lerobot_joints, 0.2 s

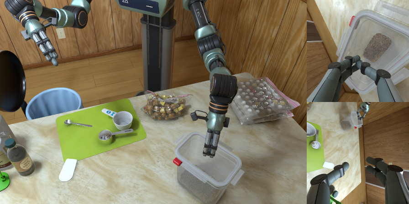R joints 64 -7 66 45 -92 -32, 718 -1 452, 35 77 -53, 40 39 83, 40, tips 0 -30 145, 12 28 146, -12 28 146. L joints 48 37 55 30 -77 -9, 685 574 229, 49 9 -87, -85 -17 -50, 0, tips 0 3 144, 12 -3 146, -12 -2 147. Torso joints 729. Camera 1221 633 974, -63 -32 -71, -45 89 0
{"right_j1.pos": 63.5, "right_j2.pos": -6.5, "right_j3.pos": 65.6, "right_j4.pos": 44.8, "right_j5.pos": -91.7, "right_j6.pos": -31.8, "right_grip.pos": 32, "right_thumb_x.pos": 0.0, "right_thumb_y.pos": -29.5, "right_thumb_z.pos": 144.9, "right_index_x.pos": 11.5, "right_index_y.pos": 27.6, "right_index_z.pos": 146.3, "right_middle_x.pos": -11.5, "right_middle_y.pos": 28.0, "right_middle_z.pos": 146.3, "left_j1.pos": 47.6, "left_j2.pos": 36.6, "left_j3.pos": 55.3, "left_j4.pos": 30.0, "left_j5.pos": -77.4, "left_j6.pos": -9.4, "left_grip.pos": 0, "left_thumb_x.pos": 0.0, "left_thumb_y.pos": 3.3, "left_thumb_z.pos": 143.7, "left_index_x.pos": 11.5, "left_index_y.pos": -2.6, "left_index_z.pos": 146.5, "left_middle_x.pos": -11.5, "left_middle_y.pos": -2.5, "left_middle_z.pos": 146.6, "t1.pos": 729.2}

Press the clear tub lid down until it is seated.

{"right_j1.pos": 63.2, "right_j2.pos": -6.5, "right_j3.pos": 66.3, "right_j4.pos": 44.8, "right_j5.pos": -91.9, "right_j6.pos": -31.6, "right_grip.pos": 32, "right_thumb_x.pos": 0.0, "right_thumb_y.pos": -29.3, "right_thumb_z.pos": 144.9, "right_index_x.pos": 11.5, "right_index_y.pos": 27.9, "right_index_z.pos": 145.9, "right_middle_x.pos": -11.5, "right_middle_y.pos": 28.1, "right_middle_z.pos": 146.2, "left_j1.pos": 47.6, "left_j2.pos": 38.6, "left_j3.pos": 61.5, "left_j4.pos": 31.3, "left_j5.pos": -83.3, "left_j6.pos": -7.2, "left_grip.pos": 14, "left_thumb_x.pos": 0.0, "left_thumb_y.pos": 27.3, "left_thumb_z.pos": 146.7, "left_index_x.pos": 11.5, "left_index_y.pos": -22.6, "left_index_z.pos": 147.5, "left_middle_x.pos": -11.5, "left_middle_y.pos": -22.5, "left_middle_z.pos": 147.6, "t1.pos": 729.5}
